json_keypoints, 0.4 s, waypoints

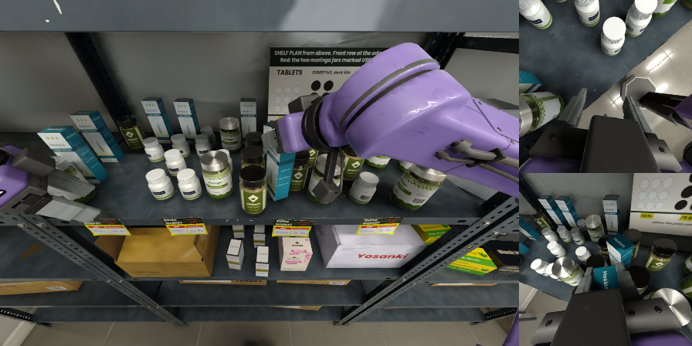R 446 -36 1383, 75 36 -55, 43 -90 -1, 41. L 360 343 1292, 32 -29 -90, -76 -65 -7, 68. Base. Head 0 40. Camera 135 2 1552, 77 0 -64, 0 -100 0
{"right": {"points": [355.5, -79.6, 1448.6, 433.0, -9.0, 1382.9, 458.8, -63.8, 1382.4]}, "left": {"points": [321.4, 377.0, 1399.9, 326.4, 314.2, 1288.7, 393.4, 371.4, 1294.5]}, "base": [0.0, 0.0, 0.000], "head": [0.000, 0.698]}

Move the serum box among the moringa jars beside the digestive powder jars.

{"right": {"points": [366.9, -69.0, 1428.9, 443.4, 0.5, 1361.5, 469.0, -51.0, 1361.8]}, "left": {"points": [410.5, 295.7, 1400.8, 391.3, 257.0, 1280.4, 473.3, 288.5, 1289.6]}, "base": [0.1, 0.0, 0.000]}
